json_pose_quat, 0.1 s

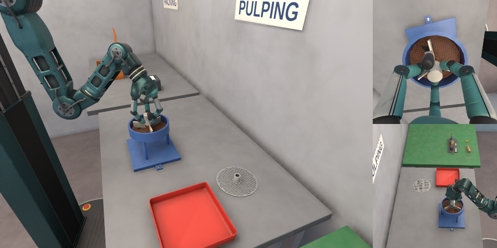R 397 -13 154, 0 0 -100, -90 43 0, 25, tips 0 -21 153, 18 10 153, -19 11 153. Camera 501 -715 548, 5 85 -52, 100 -7 -2
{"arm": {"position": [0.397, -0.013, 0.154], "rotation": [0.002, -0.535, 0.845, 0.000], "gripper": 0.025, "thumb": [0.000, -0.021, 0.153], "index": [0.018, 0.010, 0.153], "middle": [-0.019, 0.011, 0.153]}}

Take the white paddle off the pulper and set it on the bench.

{"arm": {"position": [0.396, -0.013, 0.154], "rotation": [0.001, -0.535, 0.845, 0.000], "gripper": 0.008, "thumb": [0.000, -0.003, 0.143], "index": [-0.005, -0.003, 0.138], "middle": [0.005, -0.003, 0.137]}}
